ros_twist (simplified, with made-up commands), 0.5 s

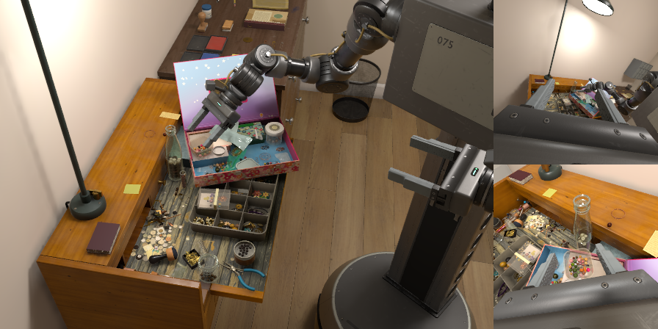R 380 -583 900, 75 -15 -64, -13 -99 7, 73. L 431 58 1270, 18 -98 -7, -98 -19 11, 77. Camera 1059 330 1848, -50 -53 -69, -73 69 0

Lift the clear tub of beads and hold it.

right_twist: {linear: {x: 0.005, y: -0.003, z: -0.041}, angular: {x: 0.11, y: -0.01, z: 0.04}}
right_gripper: {position: 0.073}
left_twist: {linear: {x: 0.000, y: 0.000, z: 0.000}, angular: {x: 0.00, y: 0.00, z: 0.00}}
left_gripper: {position: 0.077}
